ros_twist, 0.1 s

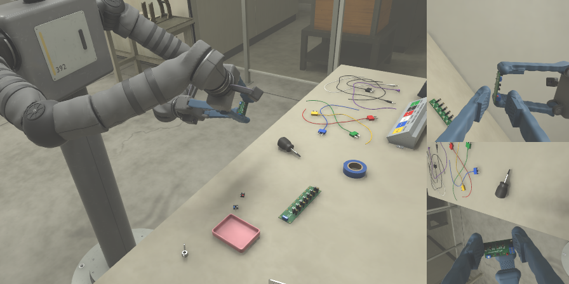R 655 55 1038, 3 67 -74, 5 -74 -67, 40. L 604 62 1017, 98 -10 18, -19 -67 72, 22. Camera 1027 -682 1490, -46 70 -55, 87 49 -9

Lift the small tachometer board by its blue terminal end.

right_twist: {linear: {x: 0.000, y: 0.000, z: 0.000}, angular: {x: 0.00, y: 0.00, z: 0.00}}
right_gripper: {position: 0.034}
left_twist: {linear: {x: 0.046, y: -0.006, z: -0.001}, angular: {x: 0.00, y: 0.00, z: 0.00}}
left_gripper: {position: 0.022}
